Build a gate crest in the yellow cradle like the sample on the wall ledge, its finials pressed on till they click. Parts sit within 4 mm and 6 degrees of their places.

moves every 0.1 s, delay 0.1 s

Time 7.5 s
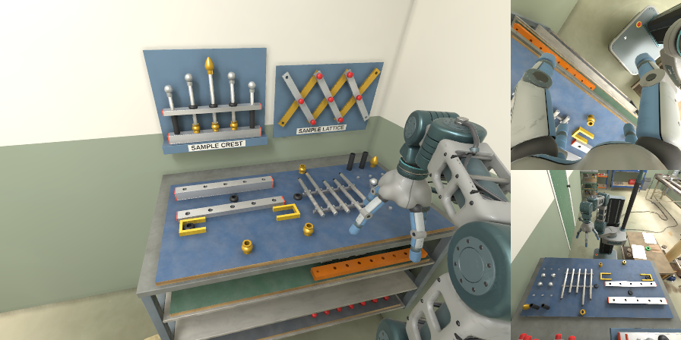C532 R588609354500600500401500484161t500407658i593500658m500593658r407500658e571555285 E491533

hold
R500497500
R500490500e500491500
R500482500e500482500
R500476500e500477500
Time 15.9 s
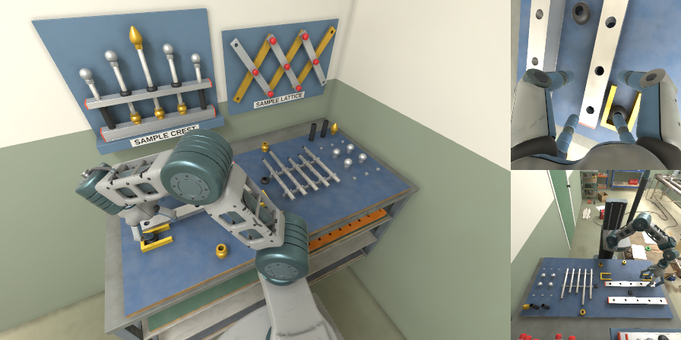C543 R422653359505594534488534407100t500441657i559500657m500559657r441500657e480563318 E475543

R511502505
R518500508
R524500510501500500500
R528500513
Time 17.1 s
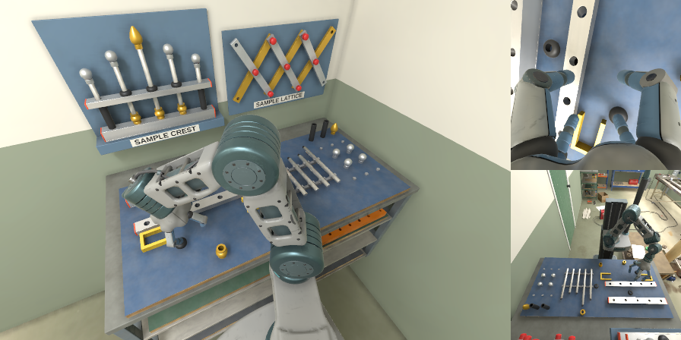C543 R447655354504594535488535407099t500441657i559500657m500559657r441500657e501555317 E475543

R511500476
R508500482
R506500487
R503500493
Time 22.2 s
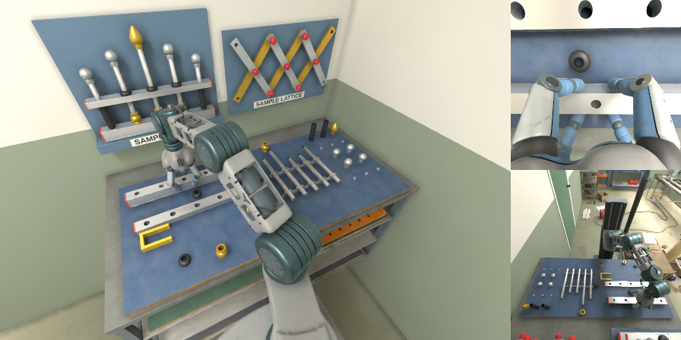C543 R435657404500600500406500534062t500460658i540500658m500541658r460500658e484578353 E475543

Rt500524490i467500485m500465485r534500485
Rt500531485i456500476m500455475r545500475
R500496500m500457476r543500476
R500490500r542500477
R502484498t500528487
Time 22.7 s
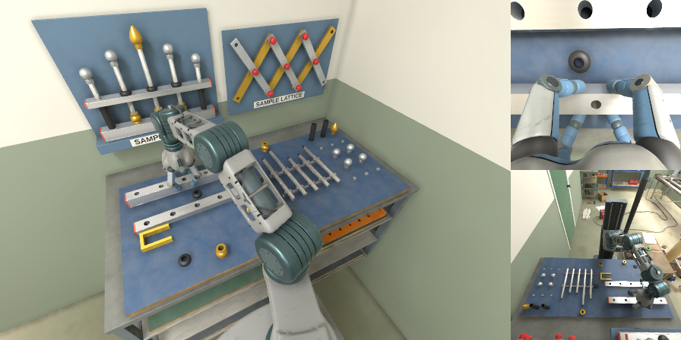C543 R435657404500600500406500534055t500464656i536500657m500537657r463500657e484578353 E475543

R506480493
R512479486
R519481478
R525483470500501500500e531476480
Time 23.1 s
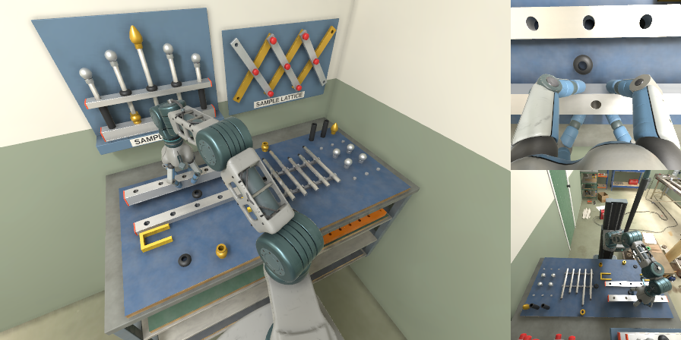C543 R437651401500600500406500534055t500464656i536500657m500537657r463500657e487574350 E475543

R529486464
R531488461
R530489459
R528489459
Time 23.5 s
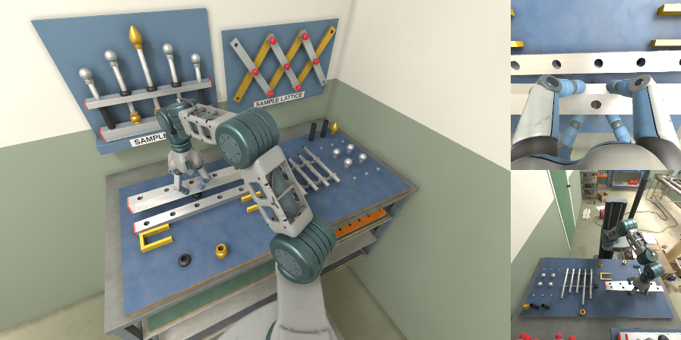C543 R448646387500600501406500535055t500464656i536500657m500537657r463500657e501563340 E475543

R526488461
R523489466
R518491472
R513494480
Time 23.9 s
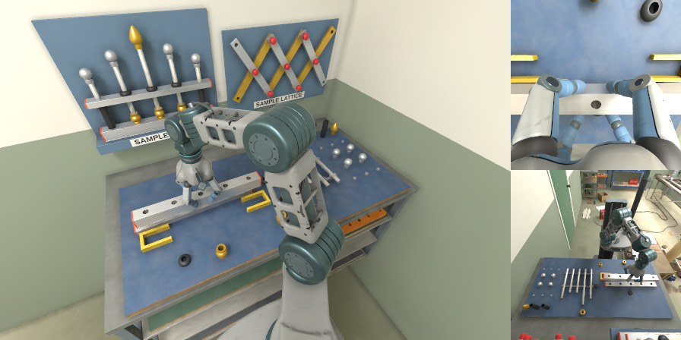C543 R459642371500600501406500535055t500464656i536500657m500537657r463500657e514555329 E475543

R508498487
R504500494
R501500498
hold
